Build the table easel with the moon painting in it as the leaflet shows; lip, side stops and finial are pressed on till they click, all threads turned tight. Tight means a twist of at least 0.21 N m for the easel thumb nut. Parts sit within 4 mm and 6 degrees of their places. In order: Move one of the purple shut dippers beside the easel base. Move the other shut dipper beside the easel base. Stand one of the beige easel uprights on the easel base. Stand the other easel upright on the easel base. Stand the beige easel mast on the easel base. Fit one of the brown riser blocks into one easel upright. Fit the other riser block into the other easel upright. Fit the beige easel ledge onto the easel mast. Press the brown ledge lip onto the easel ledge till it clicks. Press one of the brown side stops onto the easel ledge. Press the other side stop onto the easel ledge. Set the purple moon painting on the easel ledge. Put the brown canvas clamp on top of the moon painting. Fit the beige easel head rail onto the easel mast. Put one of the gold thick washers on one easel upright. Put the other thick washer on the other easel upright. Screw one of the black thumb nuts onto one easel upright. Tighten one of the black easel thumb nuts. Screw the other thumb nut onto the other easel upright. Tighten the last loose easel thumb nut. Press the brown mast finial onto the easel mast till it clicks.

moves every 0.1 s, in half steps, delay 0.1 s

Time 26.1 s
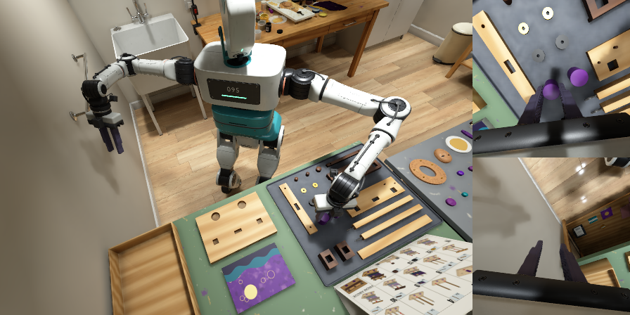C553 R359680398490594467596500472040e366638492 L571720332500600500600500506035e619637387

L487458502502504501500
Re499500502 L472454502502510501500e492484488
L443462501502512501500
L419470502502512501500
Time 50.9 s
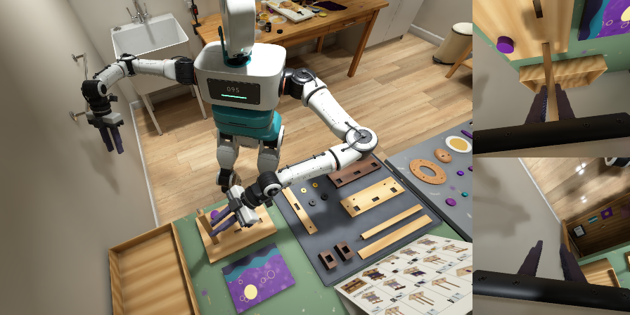C553 R359680398490594467596500472040e366638492 L465690312425557467540500408019e586640360

L500512500
L500514500500500500500
L501510498
L500508500
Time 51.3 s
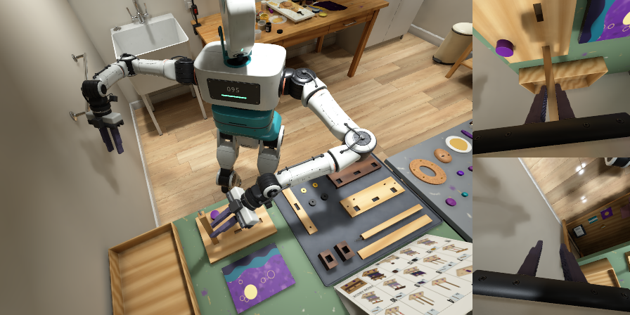C553 R359680398490594467596500472040e366638492 L465693312425557467540500409019e585642360

L500510500
L500510500
L500510500
L500508500
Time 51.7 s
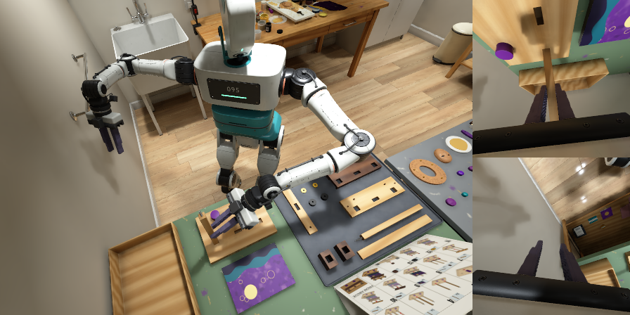C553 R359680398490594467596500472040e366638492 L465695312425557467540500409019e585643360

L500504500
hold
hold
L500502500500500500510
L500502500500500500509
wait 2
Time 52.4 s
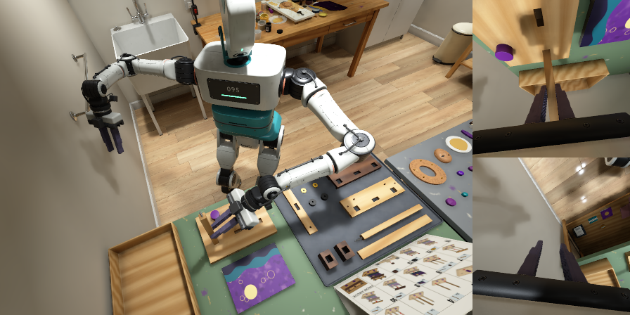C553 R359680398490594467596500472040e366638492 L465696312425557467540500409029e585643360

L506494502
L516484509
L538474514501500498500
L561466521502500494500e550466525
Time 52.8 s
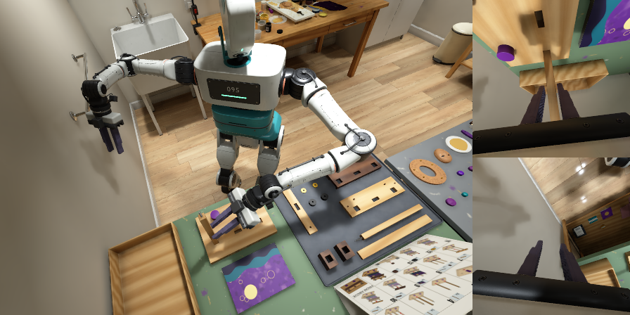C553 R359680398490594467596500472040e366638492 L468693314425557467540500409028e590642362

L584472522506500487500e559458533
L604486521511498478500
L619498518516498472500
L626502516518498470500
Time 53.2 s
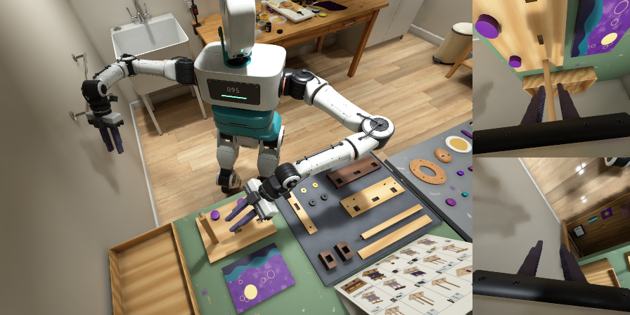C553 R359680398490594467596500472040e366638492 L485689317431566468541500409028e600635368

L629504516516498469500
L630506515516500469500e538480541
L631506513518500470500
L634506513516500469500
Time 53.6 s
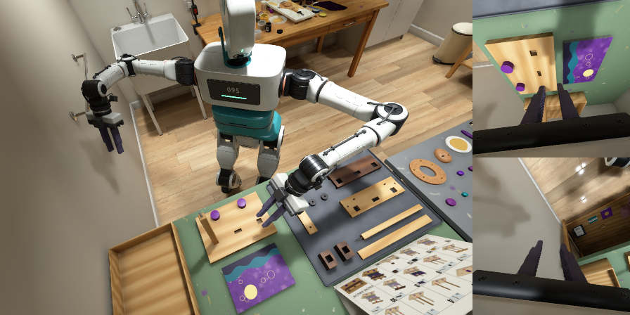C553 R359680398490594467596500472040e366639491 L517689320451584477543501410028e612631380

L634508513515500471500
L633510512515500471500
L633510512515500471500e516496522
L633512512515500471500e513496519
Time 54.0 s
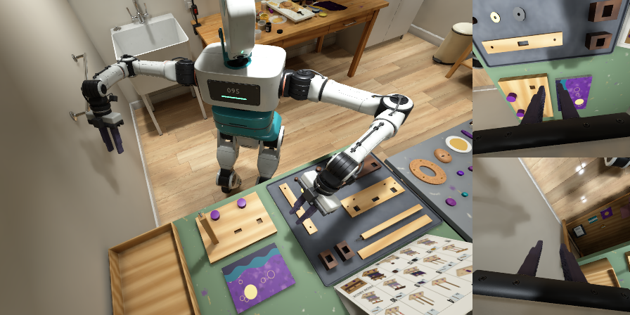C553 R359680398490594467596500472040e366638492 L546691323470595487543501410028e618631387

L634514513515500471500e511498518
L634514513516500469500e510502516
L634512510516500469500e506502511
L634514510516500469500e505502510
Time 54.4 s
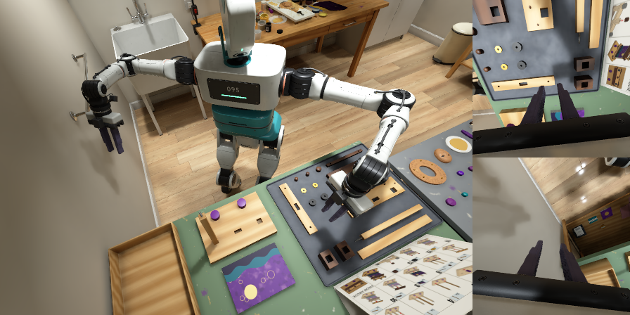C553 R359680398490594467596500472040e366638492 L575694325491600498543502410028e621631391

L636516511515500468500e503502505
L636516511515502468500e502502504
L634520510515502468500
L633522509514502465500
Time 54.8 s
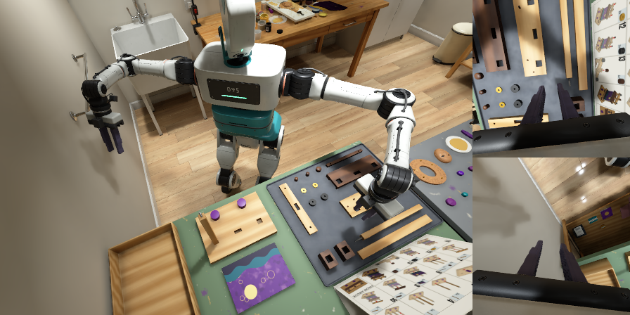C553 R359680398490594467596500472040e366638492 L604697327513599509543502410028e621632392

L631526510516502463500
L626530511517504462500
L607534508516504463500
L577542506513504466500
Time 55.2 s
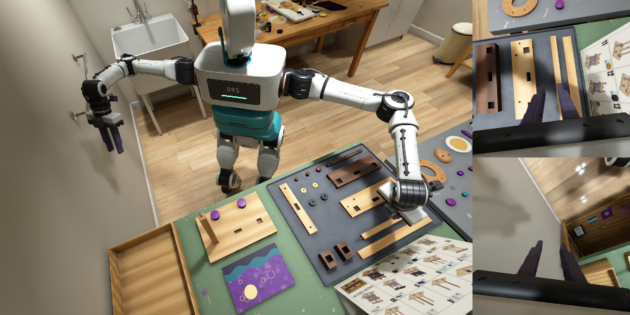C553 R359680398490594467596500472040e366638492 L632703329539590519542502409028e619634388

L547544504508504475500
L521540500502502486500
L506528500
Le497496495
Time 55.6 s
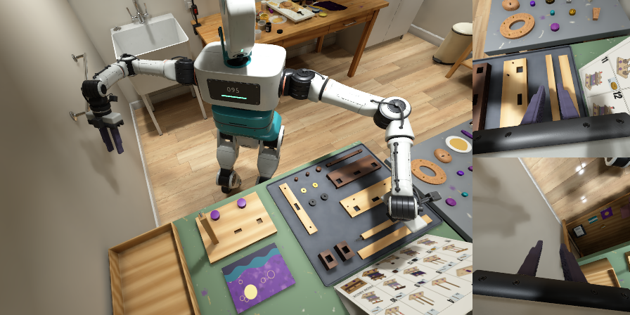C553 R359680398490594467596500472040e366638492 L640712330552582523540500409028e617636385

L500504500
hold
hold
L500510500501500498500
